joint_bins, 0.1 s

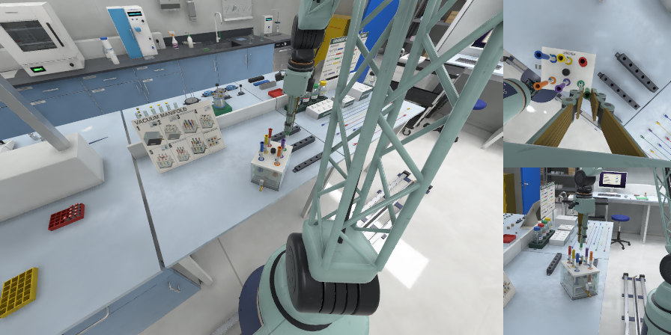R joints 35 16 121 -1 42 112, 512 -335 286, 2 -2 -100, 56 -83 3, 18. Torso joints 159. Base. Head -33 48. Camera 46 168 727, 57 -36 -74, -54 -84 0

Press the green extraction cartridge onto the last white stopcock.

127 127 131 128 126 129 0 128 128 128 128 128 128
